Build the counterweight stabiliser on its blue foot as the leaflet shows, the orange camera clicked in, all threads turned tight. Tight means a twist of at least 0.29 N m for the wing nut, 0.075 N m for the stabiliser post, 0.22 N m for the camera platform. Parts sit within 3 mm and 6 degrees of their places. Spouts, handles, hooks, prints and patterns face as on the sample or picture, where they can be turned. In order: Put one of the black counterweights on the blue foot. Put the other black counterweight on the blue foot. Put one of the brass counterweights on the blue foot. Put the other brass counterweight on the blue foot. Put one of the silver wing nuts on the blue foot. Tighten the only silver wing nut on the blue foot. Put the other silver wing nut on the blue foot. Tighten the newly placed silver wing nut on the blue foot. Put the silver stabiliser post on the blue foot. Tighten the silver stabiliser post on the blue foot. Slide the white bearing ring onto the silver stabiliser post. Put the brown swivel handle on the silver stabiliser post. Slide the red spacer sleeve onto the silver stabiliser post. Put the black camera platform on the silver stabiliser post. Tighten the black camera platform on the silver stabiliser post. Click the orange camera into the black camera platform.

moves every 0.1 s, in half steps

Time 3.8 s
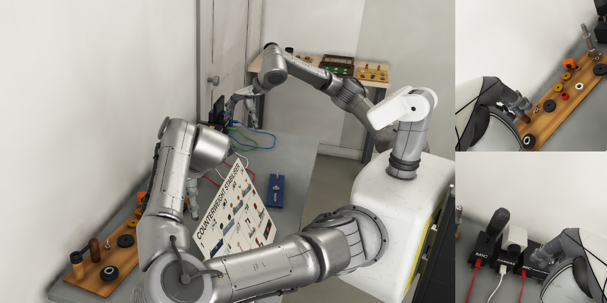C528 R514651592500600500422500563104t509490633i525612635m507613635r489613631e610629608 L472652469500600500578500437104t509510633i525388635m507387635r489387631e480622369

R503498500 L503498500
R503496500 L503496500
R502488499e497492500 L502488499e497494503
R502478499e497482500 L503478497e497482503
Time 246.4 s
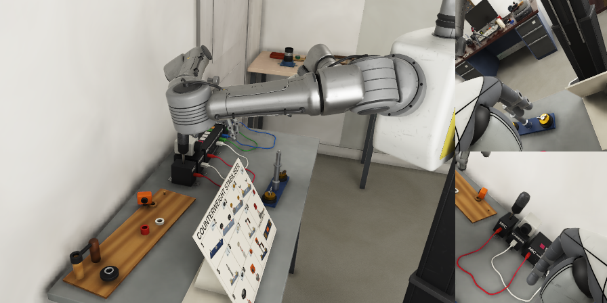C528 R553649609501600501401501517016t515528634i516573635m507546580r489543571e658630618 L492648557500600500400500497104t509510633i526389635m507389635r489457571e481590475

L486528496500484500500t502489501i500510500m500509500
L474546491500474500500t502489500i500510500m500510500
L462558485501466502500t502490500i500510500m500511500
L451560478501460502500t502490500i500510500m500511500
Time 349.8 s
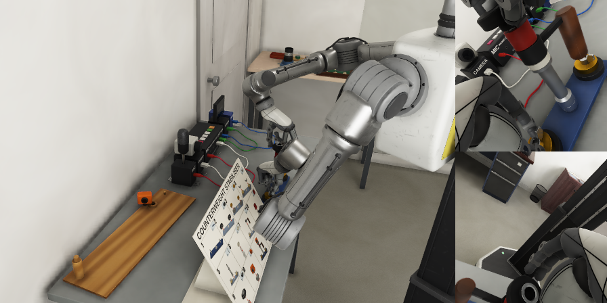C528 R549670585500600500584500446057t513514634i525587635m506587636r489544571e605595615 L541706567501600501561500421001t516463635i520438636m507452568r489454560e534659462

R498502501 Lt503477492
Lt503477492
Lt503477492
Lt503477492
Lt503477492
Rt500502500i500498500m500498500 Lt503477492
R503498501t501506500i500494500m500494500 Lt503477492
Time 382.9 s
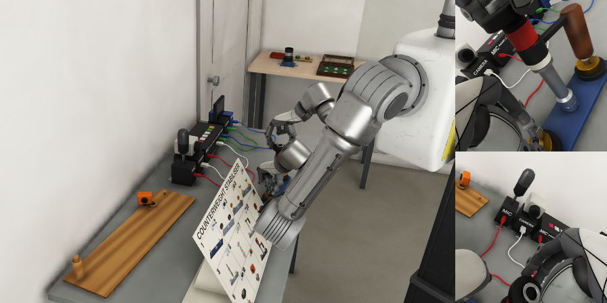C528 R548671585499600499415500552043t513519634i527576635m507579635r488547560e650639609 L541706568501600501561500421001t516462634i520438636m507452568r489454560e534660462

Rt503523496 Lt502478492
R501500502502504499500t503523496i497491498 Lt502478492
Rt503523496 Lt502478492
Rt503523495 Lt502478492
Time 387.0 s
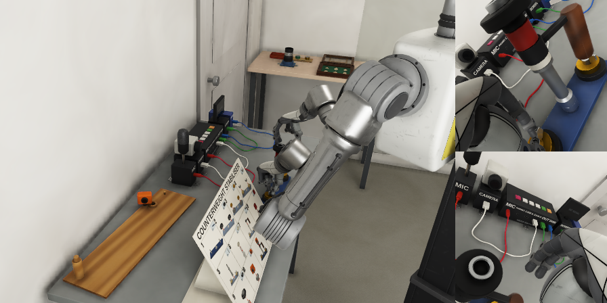C528 R557676601500600500430500571063t512511634i526590635m507591635r489544571e659642608 L541706568501600501561500421001t516462634i520438636m507452568r489454560e534660462

R503514501 Lt502478492
Lt502478492
Lt502478492
Lt502478492
Lt502478492
Lt502478492
R497498499 Lt502478492
Lt502478492
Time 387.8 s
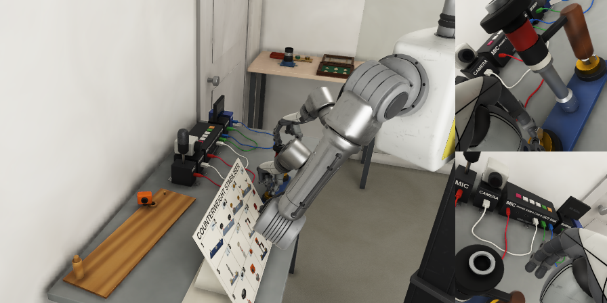C528 R558678601500600500430500572063t512511634i526590635m507591635r489544571e660642608 L541706568501600501561500421001t516462634i520438636m507452568r489454560e534659462

Lt502478492
Lt502478492
Lt502478492
R499502498t500502500i500499500m500499500 Lt502478492
R499518498t501505500i500495500m500495500 Lt502478492
R501536497t501505500 Lt502478492
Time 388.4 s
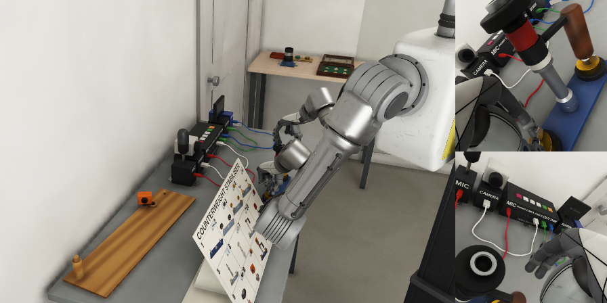C528 R557679601500600500430500572060t512513634i526588636m507589635r489544571e660642607 L541706568501600501561500421001t516462634i520438636m507452568r489454560e534659462

R502538499t501505500i500495500m500495500 Lt502478492
R502530499t501504500i500495500m500495500 Lt502478492
R502516499t501504500i500495500m500495500 Lt502478492
Rt501503500i500495500m500495500 Lt502478492
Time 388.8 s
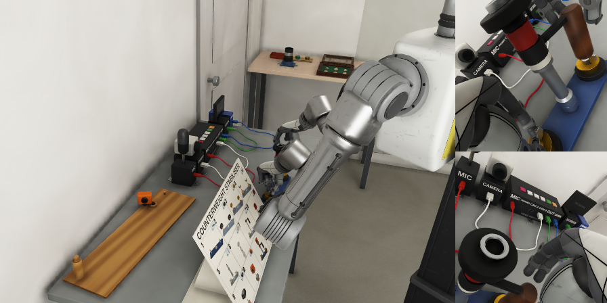C528 R558685601500600500430500571047t513519634i526582636m507582635r489544571e661644605 L541706568501600501561500421001t516462634i520438636m507452568r489454560e534659462

Rt500503500i500495500m500495500 Lt502478492
Rt501503500i500495500m500495500 Lt502478492
Rt501503500i500495500m500495500 Lt502478492
Rt501503500i500494500m500495500 Lt502478492
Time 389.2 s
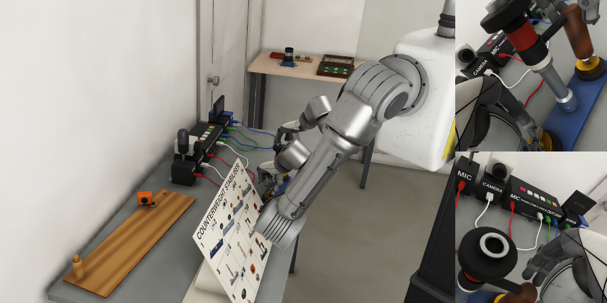C528 R558685601500600500430500572037t514522634i526575636m507576635r489544571e661644605 L541706568501600501561500421001t516462634i520438636m507452568r489454560e534659462

Rt501503500i500494500m500495500 Lt502478492
R499500498500498500500t501503500i500494500m500495500 Lt502478492
R496500501500494500500t501504500i500494500m500495500 Lt502478492
R492500502500488500500i500494500m500495500 Lt502478492
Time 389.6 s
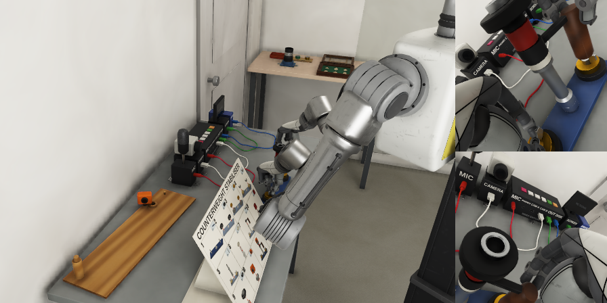C528 R558685601500600500429500571028t514525634i526569636m507571635r489544571e661644605 L541706568501600501561500421001t516462634i520438636m507452568r489454560e534659462

R490498503500486500500t501503500i500494499m500495500 Lt502478492
R490498503500486500500t500499500i500498499m500495500 Lt502478492
R492500502500484500500m500495500 Lt502478492
R492500502500484500500m500495500 Lt502478492
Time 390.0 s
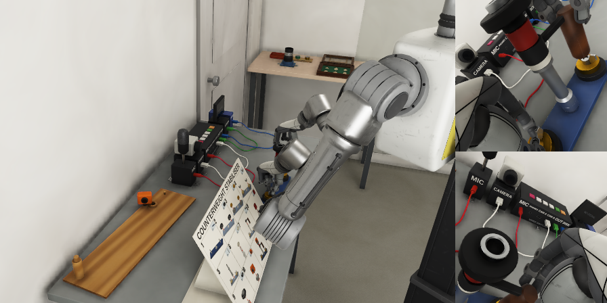C528 R556685602500600500422500562023t514525634i526564635m507564635r489544571e662642608 L541706568501600501561500421001t516462634i520438636m507452568r489454560e534659462

Rt500504500m500500499 Lt502478492
Rt501509499i499498500m500499499r500500499 Lt502478492
Rt501513498i499496499m500497498r500500497 Lt502478492
Rt501510498 Lt502478492
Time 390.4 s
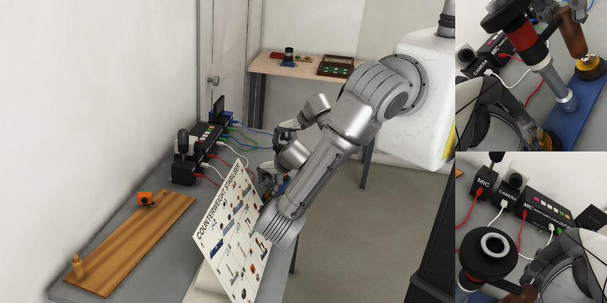C528 R555685602500600500419500559021t515527634i526565635m507564635r489544570e662641609 L541706568501600501561500421001t516462634i520438636m507452568r489454560e534659462

Rt500506499i499497499m500497499 Lt502482494i500517493
Rt500502500i500499500m500499500r500500501 L500514494t501493498i500506498
R499498498t500499500i500501500m500501500r500500502 L500506494t500501500i501500500
R499496498 L498504494i501499500
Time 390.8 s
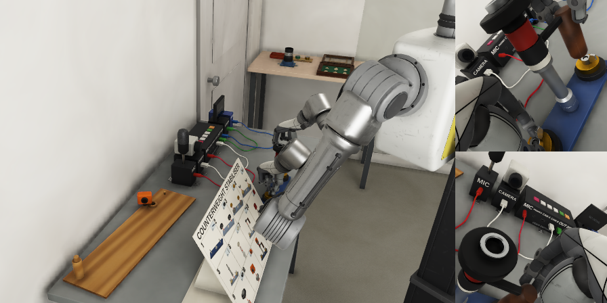C528 R555685602500600500419500559023t515526634i526565635m507565635r489544570e662641609 L541706568501600501561500421003t516463635i520437636m507452568r489454560e534660461

Rt500499500i500501500m500501500 L498500494t500501500
R501496497t500499500i500501500m500501500 L500476494t500501500i500499500
R501492497t500497500i500503500m500503500e497492509 L498448494t500502500i500498500
R501472497t499495500i500508500m500508500 L487436485501504502500t499506500i499495500m500501503r500501503
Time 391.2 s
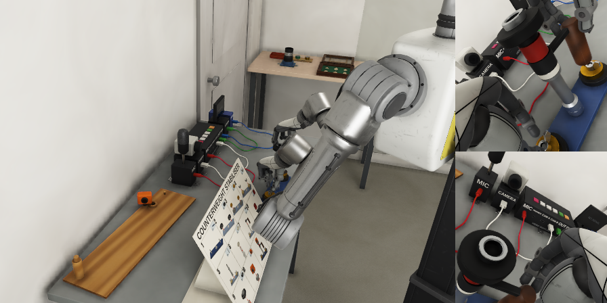C528 R555684602500600500419500559027t514524634i526568635m507567635r489544570e662640610 L541699567501600501561500421006t516465635i520435636m507452568r489454560e533659462

R500452500500498500500t499492500i500513500m500513500r500500501 L472440471500508500500t499508500i498492500m500501507r500501506
R493442504500492500500i500511500m500512500 L451434463498514501500t499506500i497493500m500502508r500501506e437460467
R485444511500486500500t500498500 L436424463498518501500m500501507r500501506e420446464
R468454525500478500500t500501500 L422422478500520500500i498499500m500500505r500501505
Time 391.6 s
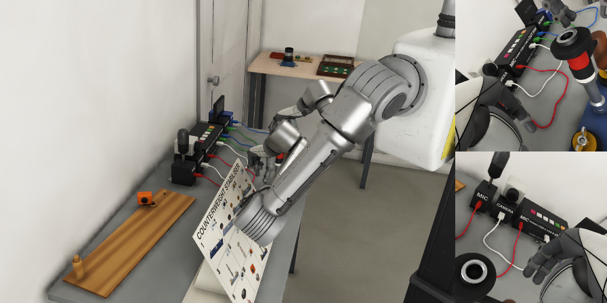C528 R553673604500600500415500553046t513518634i526580635m507580635r489544571e660635614 L530685560500600500553500415016t515472635i517427636m507454577r489456568e522652455

R454462542500472500500t500502500 L415426497500522500500r500501504
R448472556500470500500t500502500 L411434524498524501500m500499502
R451484564500470500500t500502500 L413444544498524501500
R460488561501472502500 L414454560500524500500
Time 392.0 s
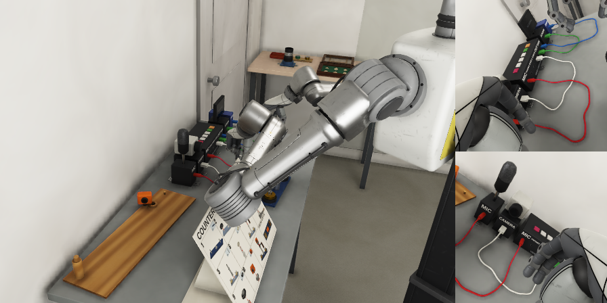C528 R543668614501600500407501536044t514520634i526580635m507581635r489544571e654625622 L513673565500600499539499408016t515472635i517427636m507453579r489456571e505638456

R473486555499476503500 L421464569500522500500
R486486542499482503500 L430470570500520500500
R494486529501488502500 L441478567501516502500
R502492512 L457484551503512501500
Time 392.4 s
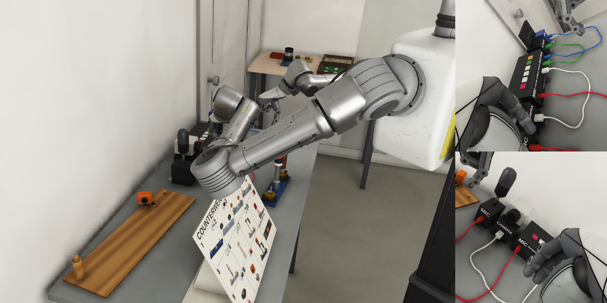C528 R539666624500600500403500522044t514521634i526580635m507581635r489544571e652618626 L497667581500600499524499403016t515472635i517427636m507453580r489456571e496627467

L475490533503510501500
R503498497 L488494516e491484519
Le495490510
L501500497500500500500
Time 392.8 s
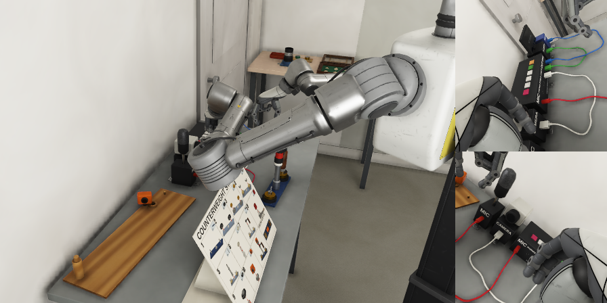C528 R539665624500600500403500522044t514521634i526580635m507581635r489544571e652617626 L494666584499600500521500402016t515472635i517427636m507453580r489456571e494624471

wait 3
L502498499
hold
R504498499
hold
R504498499
hold
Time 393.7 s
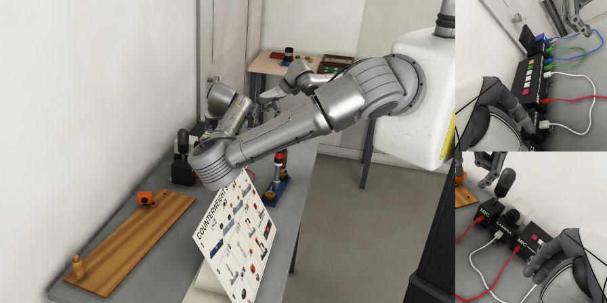C528 R539665624500600500403500522044t514521634i526580635m507581635r489544571e653617626 L494666584500600499521500402016t515472635i517427636m507453580r489456571e494624471

hold
B500500502
B500501510
B501502523
B501504536
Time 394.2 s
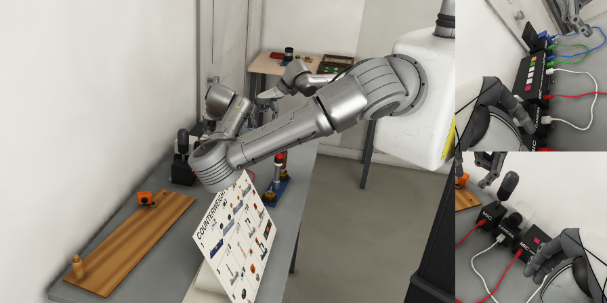C528 R537666622500600500402500521044t514521634i526580635m507581635r489544571e648617626 L492666581499600499522499403016t515472635i517427636m507453580r489456571e494624467

R498498494 B502505548
B502506558
B502506567
B502507574
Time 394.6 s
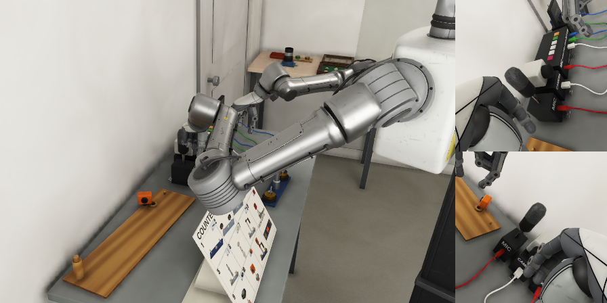C528 R512666602500600500400500503044t514521634i526580635m507581635r489544571e623617626 L475666554500600499539499408016t515472635i517427636m507453580r489456571e497624444

B503508578
B503508579
B502508578
B502508576
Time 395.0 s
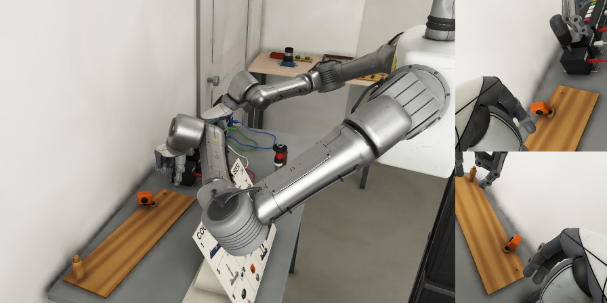C528 R486666570500600500402500481044t514521634i526580635m507581635r489544571e589617618 L461666515500600499559499419016t515472635i517427636m507453580r489456571e508624412

B502507572
B502506564
B502506554
B502505543
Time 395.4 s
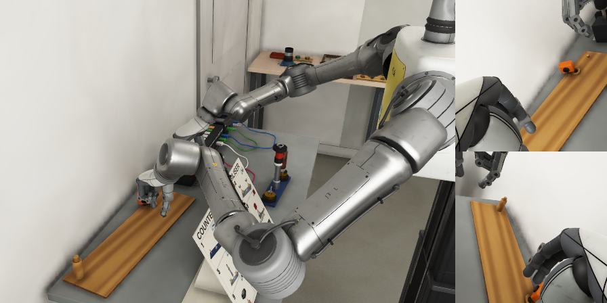C528 R471665539500600500407500463044t514521634i526580635m507581635r489544571e562617606 L456666481500600500573500432016t515472635i517427636m507453580r489456571e521624389

B501503532
B500501519
hold
hold
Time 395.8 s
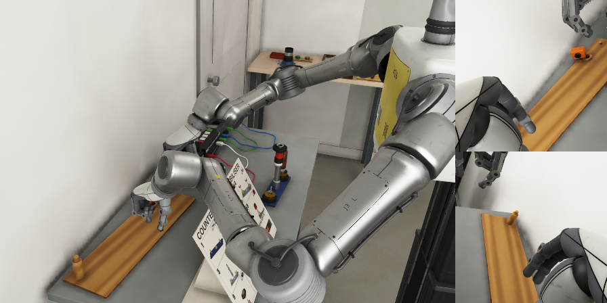C528 R467665528500600501410500457044t514521634i526580635m507581635r489544571e554617601 L456666469500600500577500436016t515472635i517427636m507453580r489456571e527624381

hold
hold
hold
hold
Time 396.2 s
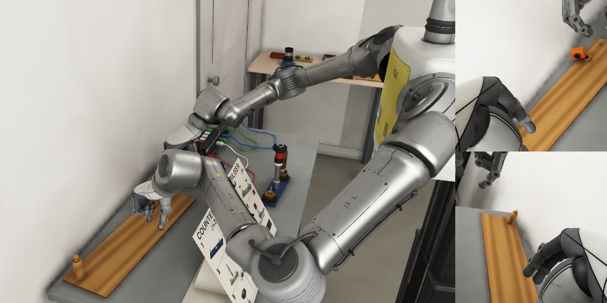C528 R467666529500600500410500457044t514521634i526580635m507581635r489544571e554617601 L456666470500600499577499436016t515472635i517427636m507453580r489456571e527624382

hold
hold
hold
E489500
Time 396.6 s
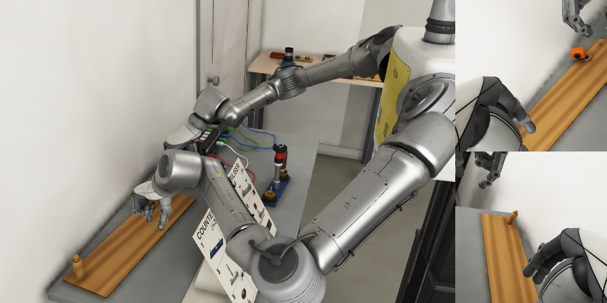C528 R467665529500600500410500457044t514521634i526580635m507581635r489544571e554617601 L456666470500600499577500436016t515472635i517427636m507453580r489456571e527624382

E465499
E433498
E400496
E372495
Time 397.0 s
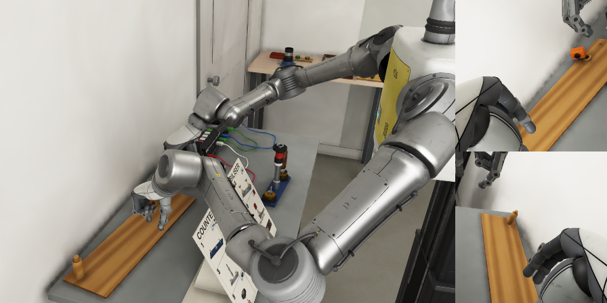C528 R467666529500600500410500457044t514521634i526580635m507581635r489544571e554617601 L456666470500600499577500436016t515472635i517427636m507453580r489456571e527624382

E353495
E346495
E350495
E365496
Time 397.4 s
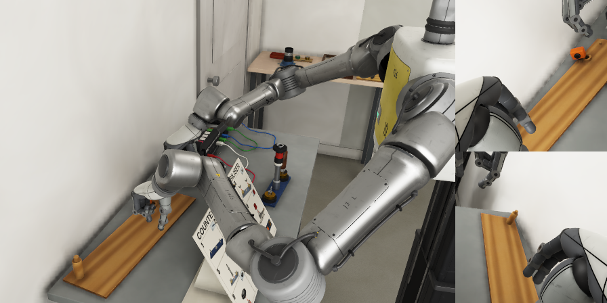C528 R467666529500600500410500457044t514521634i526580635m507581635r489544571e554617601 L456666470500600499577500436016t515472635i517427636m507453580r489456571e527624382

E390496
E424498
hold
hold
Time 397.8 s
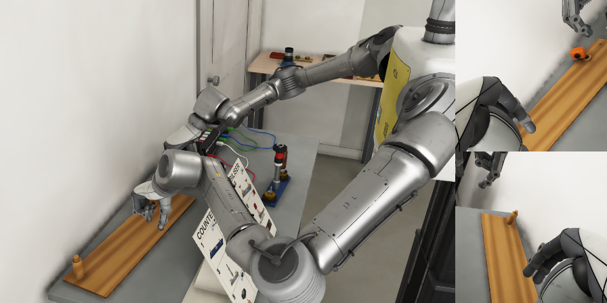C528 R467665529500600500410500457044t514521634i526580635m507581635r489544571e554617601 L456666470500600499577500436016t515472635i517427636m507453580r489456571e527624382

hold
hold
hold
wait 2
R491510511500504500500t500497500i500503500m500503500
